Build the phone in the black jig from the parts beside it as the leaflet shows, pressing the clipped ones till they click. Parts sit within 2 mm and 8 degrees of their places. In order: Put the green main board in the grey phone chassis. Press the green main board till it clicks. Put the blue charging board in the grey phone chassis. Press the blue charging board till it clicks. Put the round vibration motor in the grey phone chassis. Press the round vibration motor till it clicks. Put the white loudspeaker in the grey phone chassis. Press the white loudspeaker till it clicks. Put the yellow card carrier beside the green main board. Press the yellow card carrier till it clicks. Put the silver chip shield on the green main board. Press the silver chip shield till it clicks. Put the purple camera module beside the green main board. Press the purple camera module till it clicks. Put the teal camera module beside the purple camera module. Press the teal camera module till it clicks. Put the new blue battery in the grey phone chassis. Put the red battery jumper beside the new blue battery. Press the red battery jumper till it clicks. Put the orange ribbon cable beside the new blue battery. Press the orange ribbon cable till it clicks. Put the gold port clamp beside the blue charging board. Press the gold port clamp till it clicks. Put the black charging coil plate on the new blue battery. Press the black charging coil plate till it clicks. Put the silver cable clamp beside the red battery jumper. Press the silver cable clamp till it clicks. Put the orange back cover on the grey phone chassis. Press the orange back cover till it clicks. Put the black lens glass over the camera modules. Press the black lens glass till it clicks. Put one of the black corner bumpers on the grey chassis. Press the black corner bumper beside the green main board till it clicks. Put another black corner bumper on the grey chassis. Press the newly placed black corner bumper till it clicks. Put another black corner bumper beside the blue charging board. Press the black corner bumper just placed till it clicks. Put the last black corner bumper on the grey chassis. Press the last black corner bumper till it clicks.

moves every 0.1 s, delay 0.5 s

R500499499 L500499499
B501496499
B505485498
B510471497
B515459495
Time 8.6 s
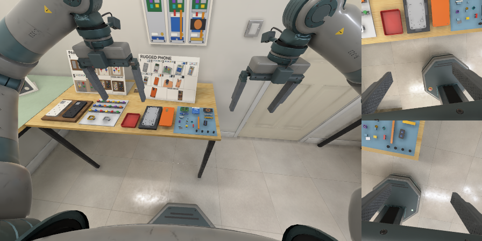C548 R565574334500600500600500494128e637544310 L450567341500600500600500495128e376538326

B518450493
B519445492
B519444492
B517448493
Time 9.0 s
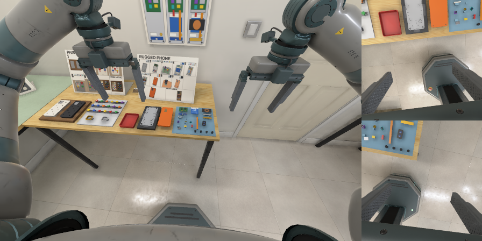C548 R566573334501600500600499495128e639544311 L451567341501600500600499495128e379538327

B515457494
B511468496
B506481497
hold
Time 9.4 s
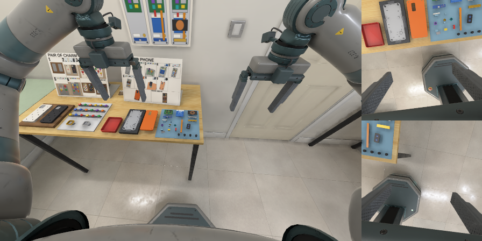C548 R565574334500600500600500494128e636544310 L450567341500600500600500494128e376538326

hold
hold
hold
hold
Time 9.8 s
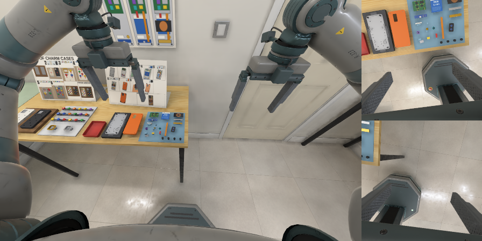C548 R564574333499600500600501494128e635544310 L450567341499600500600501495128e374538325

hold
hold
hold
L505507505e503499502
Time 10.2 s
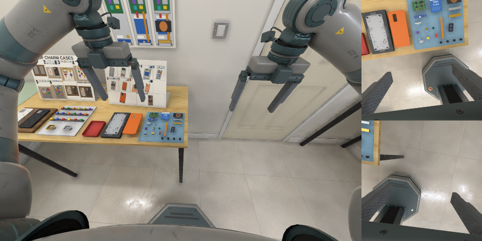C548 R565574334500600500600500494128e638544310 L451567341500600500600500495128e377538326

L512516512e505496503
L520527521e509491505
L526534527e513486507
L529539532e518485510
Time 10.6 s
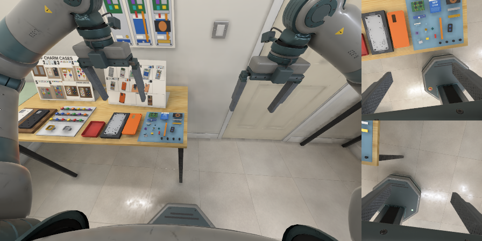C548 R565574334500600500600500494128e637544310 L450567341500600500600500495128e376538326

L530542534e522494514
L530542534
L529540532
L525534527
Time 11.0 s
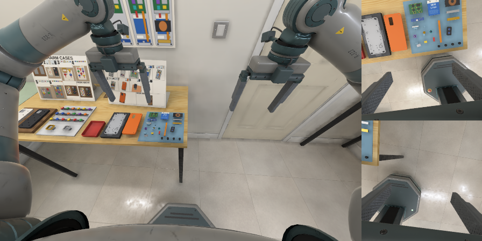C548 R565574334500600500600500494128e637544310 L456575347500600499600500495128e379535327

L519526520
L511515512502499499500
hold
L501501501
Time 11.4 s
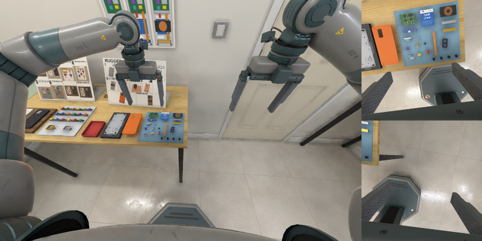C548 R565574334500600500600500494128e637544310 L466589359500600499600500495128e387535333

hold
hold
hold
hold
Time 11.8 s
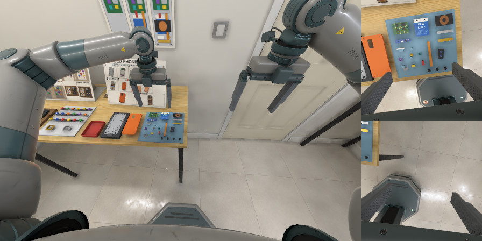C548 R565574334500600500600500494128e637544310 L471596364500600500600500495128e391539336

hold
L500498498
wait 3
L496502506500500500460
L492508513500500500460
L487521523500500500460
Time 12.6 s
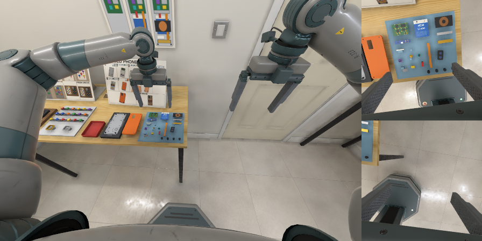C548 R565574334500600500600500494128e637544310 L471596364500600500600500496128e391539336

L484533531500500500470
L481544536
L480549537
L480553536
L481554535
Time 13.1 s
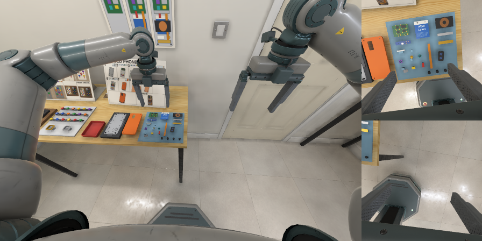C548 R565574334500600500600500494128e637544310 L470597367500600500600500495087e391541336

L482554533
L484551530501500501500
L488544523e509519503
L492533515
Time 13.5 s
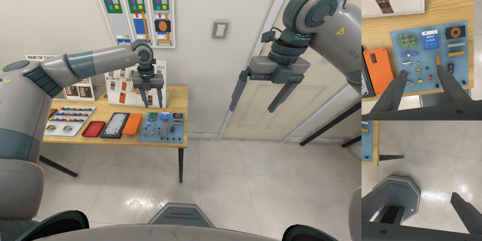C548 R565574334500600500600500494128e637544310 L464612379500600499600500495065e391550336

L496519508
L498508503
hold
L500500499
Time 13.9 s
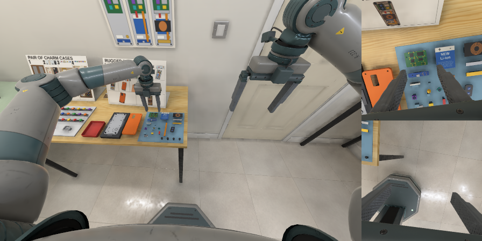C548 R565574334500600500600500494128e637544310 L458630390500600499600500496065e393559336

hold
hold
L500504499500501500500
L499508499
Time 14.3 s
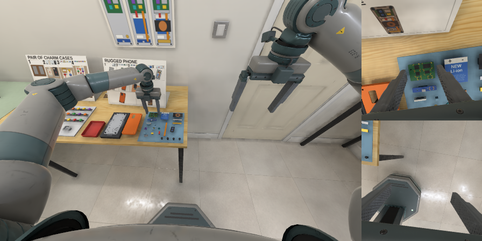C548 R565574334500600500600500494128e637544310 L457636393500600500600500495065e394560337

L499509499
L499507500
hold
hold
L500499499
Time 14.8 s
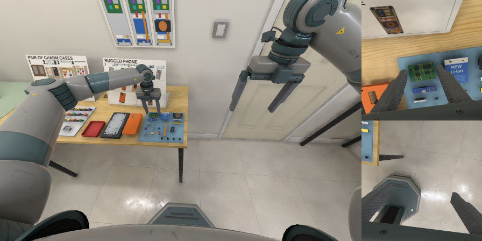C548 R565574334500600500600500494128e637544310 L457637393500600500600500495065e394561337

L500499499500500500497
hold
hold
L500499499500500499497
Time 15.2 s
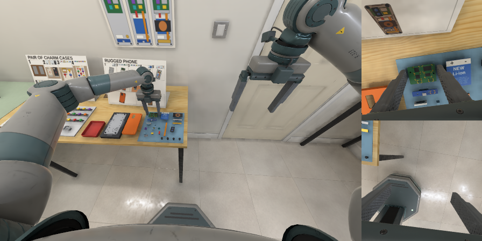C548 R565574334500600500600500494128e637544310 L457640393500600500600500495065e394562337

hold
L500499499500500500497
hold
hold
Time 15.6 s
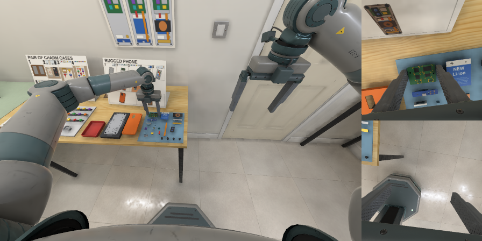C548 R565574334500600500600500494128e637544310 L457640393499600500600500495062e394562337

L499498499
L499494499
L498489499
L490482497
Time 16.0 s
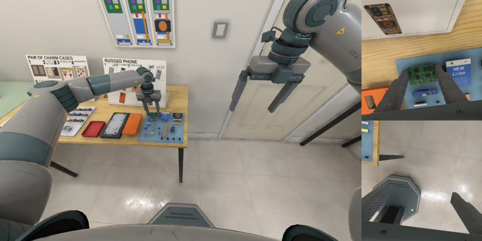C548 R565574334500600500600500494128e637544310 L457640393500600500600500495058e394562337

L478477495
L461476493
L446478491
L436483490
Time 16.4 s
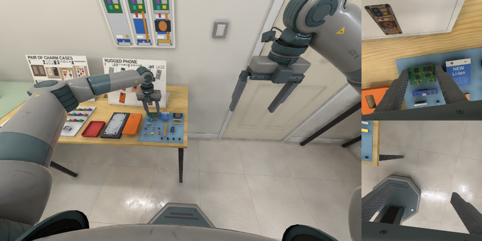C548 R565574334500600500600500494128e637544310 L457639393500600500600500495058e394561337

L432488489
L431493489
L431497489
L433502489
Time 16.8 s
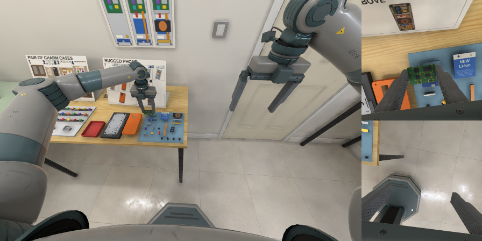C548 R565574334500600500600500494128e637544310 L446631392500600500600500495058e385557332

L439508490
L453514492
L469516494
L484512496
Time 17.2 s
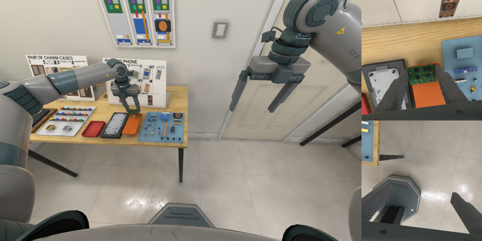C548 R565574334500600500600500494128e637544310 L423629388500600500600500494058e370556321

hold
hold
L500499499
hold
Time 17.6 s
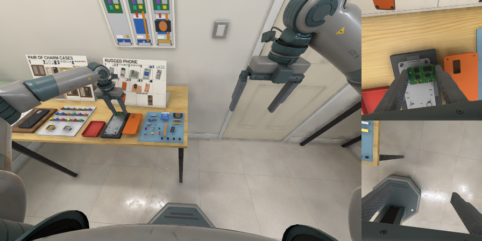C548 R565574334500600500600500494128e637544310 L406633386500600500600500494058e362557313

hold
L500502499500500500490
L500505499500500500490
L500507499500500500490
L501506499
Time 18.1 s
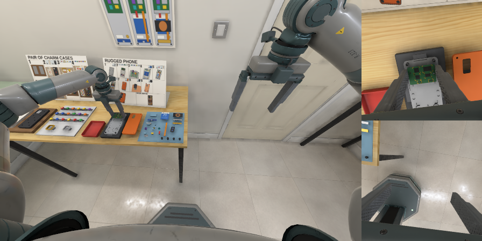C548 R565574334500600500600500494128e637544310 L404634386500600500600500495058e361558312

hold
L501501499501500500514
L500499499501500500506
L500499499
hold
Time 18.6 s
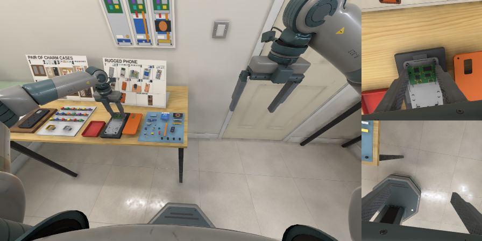C548 R565574334500600500600500494128e637544310 L404636386500600499600500495057e362559312

hold
L501495499
L501491498
L500490497
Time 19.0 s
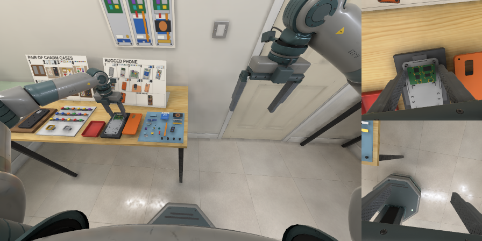C548 R565574334500600500600500494128e637544310 L404637386500600500600500495063e361559312

L500493495
hold
hold
hold
L500499499500500500460
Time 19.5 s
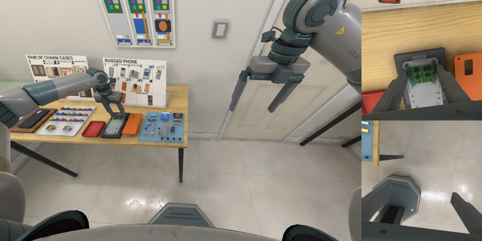C548 R565574334500600500600500494128e637544310 L404636385500600500600500495063e361559312

L500499499500500500460
L500499499500500500460
L500499499500500500488
hold
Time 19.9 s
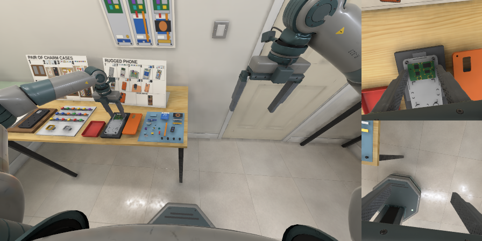C548 R565574334500600500600500494128e637544310 L404635385500600500600500495063e361558311

hold
hold
L501502499e503497504
L501504499e502499502
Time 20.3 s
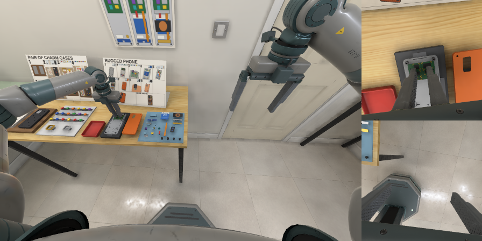C548 R565574334500600500600500494128e637544310 L404635385500600500600500495015e361558311

L501507499
L500508498
L500506499
hold
L500503499
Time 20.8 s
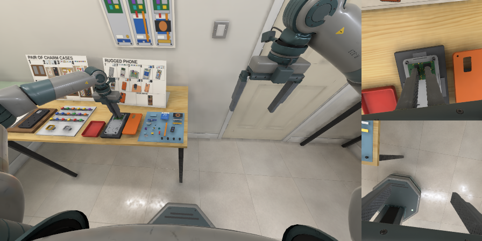C548 R565574334500600500600500494128e637544310 L404636385500600500600500494015e361558312

L500500499
hold
hold
hold
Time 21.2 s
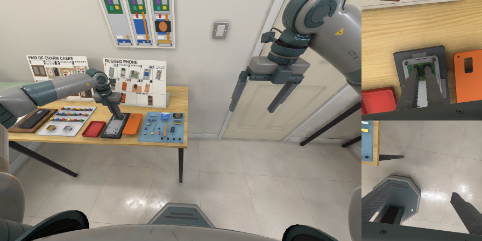C548 R565574334500600500600500494128e637545310 L404637385500600500600500495015e361559312

L500496499
L502491499
L511483499
L523478498500500500540
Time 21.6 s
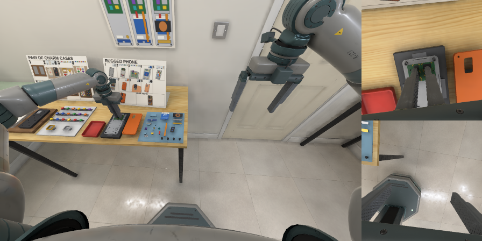C548 R565574334500600500600500494128e637544310 L404637385500600500600500495015e361558312

L541479497500500500540
L555483497500499500530
L565489497
L569494497
L569500497500499500500e538501533
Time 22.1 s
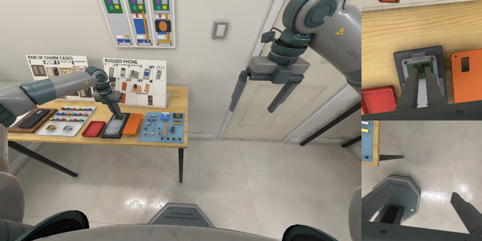C548 R565574334500600500600500494128e637544310 L407633385500600500600500495036e362557312

L569504497
L565510497
L560515496500499499500
L546518497
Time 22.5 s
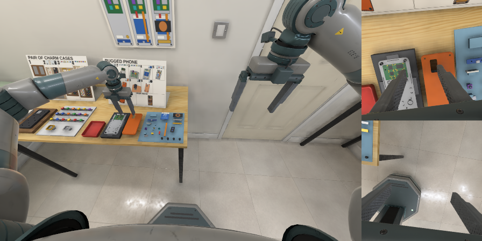C548 R565574334500600500600500494128e637544310 L426629384500600500600500496066e369556320

L530518498
L515513498
hold
L502502499
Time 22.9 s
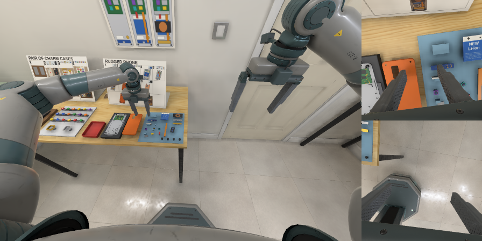C548 R565575334500600500600500494128e637545310 L448632383499600500600501496066e382559330

hold
hold
hold
L499504499500501500500
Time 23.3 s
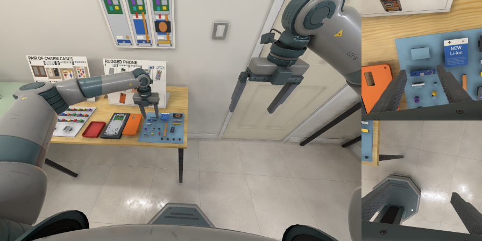C548 R565575334500600500600500494128e637545310 L456637382500600500600500497066e387562333

L499508499500503500500
L499509499
L500507499
hold
hold
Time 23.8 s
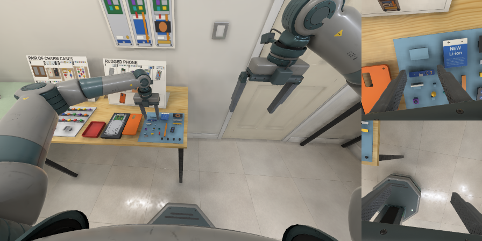C548 R565575334500600500600500494128e637545310 L456638383500600500600500497066e387562333

hold
L500499499500500500497
L499499499500500500496
L499499499500500500497
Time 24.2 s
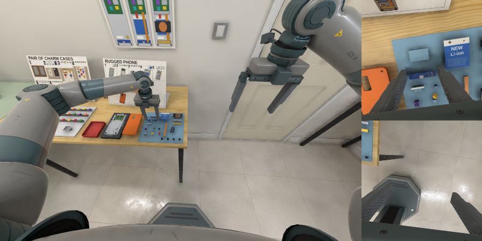C548 R565575334500600500600500494128e637545310 L456641383500600500600500494066e387564333

hold
L500499499500500500497
hold
L500499499500500500497
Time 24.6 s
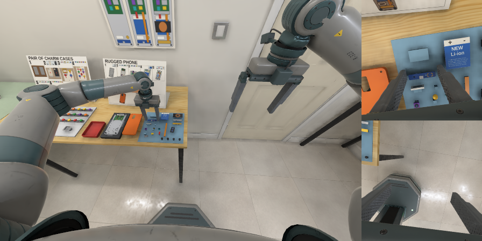C548 R565575334500600500600500494128e637545310 L456641383500600500600500494062e387564333

hold
L500496499
L500492499
L496486498
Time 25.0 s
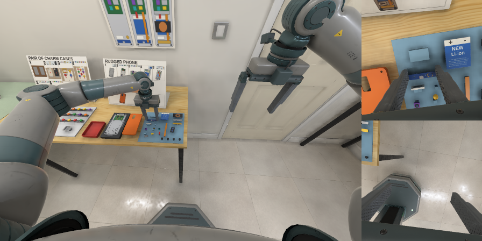C548 R565575334500600500600500494128e637545310 L456641383500600500600500494058e387564333

L488479494
L475476488
L462476482
L450480477
L444484474
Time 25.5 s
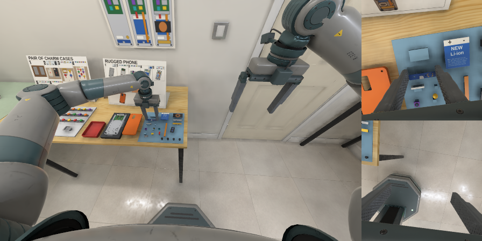C548 R565575334500600500600500494128e637545310 L456639382500600500600500494058e387563333

L442488473
L441491473
L441495473e459494457
L440499472e462495456
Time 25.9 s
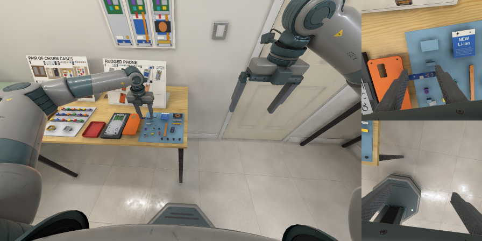C548 R565575334500600500600500494128e637545310 L445631378500600500600500494058e377559327

L442503473e466496457
L446509474
L456513479
L469517484
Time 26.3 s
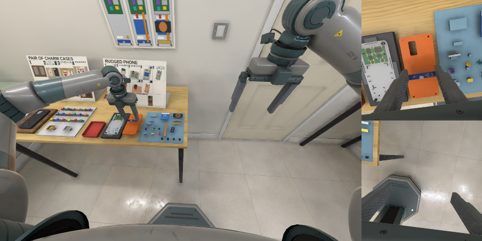C548 R565575334500600500600500494128e637545310 L425628369501600500600499494058e361557313

L482515491
L492509496500500501500
hold
hold
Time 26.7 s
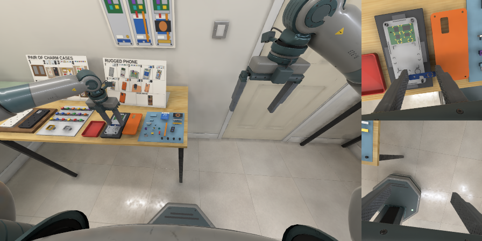C548 R565574334500600500600500494128e637544310 L407630361501600500600499494058e350555298

hold
hold
hold
hold
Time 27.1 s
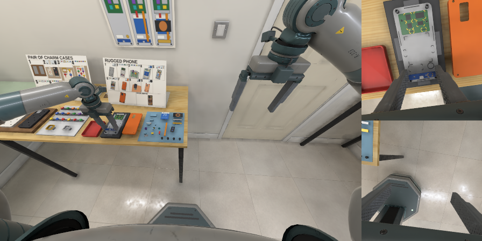C548 R565574334500600500600500494128e637544310 L402634359500600500600500494058e348556294

L501498499
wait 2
L501502499500500500490
L501506498500500500490
L501507498500500500490
L501506499
L501503499
L501501499500500500514
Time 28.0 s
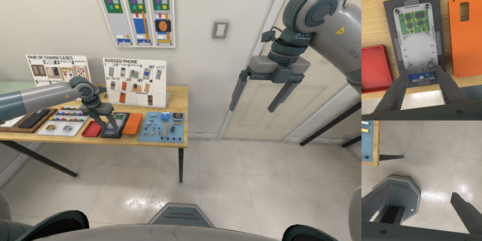C548 R565574334500600500600500494128e637544310 L402634359500600500600500494057e348556294

L500500499500500500506
L500499499
L500495499
L500490498
